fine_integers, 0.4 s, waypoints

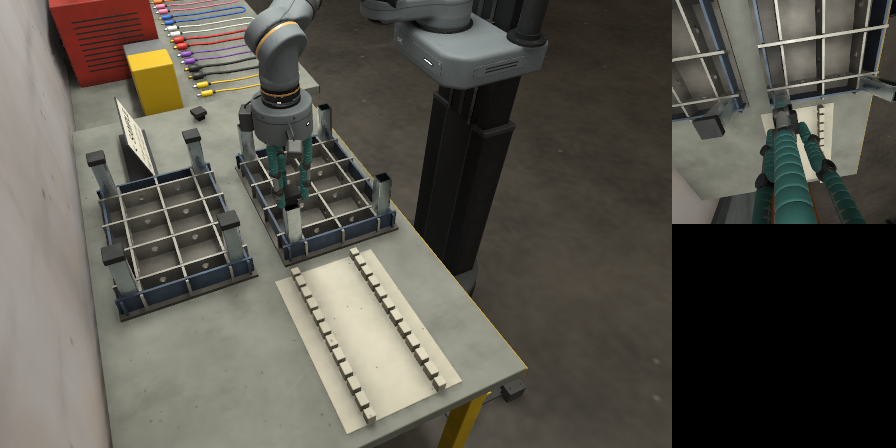R 586 307 173, 0 1 -100, -83 -56 0, 40. Base. Camera 808 994 783, -30 -65 -70, -91 42 0
58576,30717,17299,-27692,14752,58,4000,0,0,0

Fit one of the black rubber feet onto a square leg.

58557,30733,16517,-27729,14674,-22,2960,2,-3,0
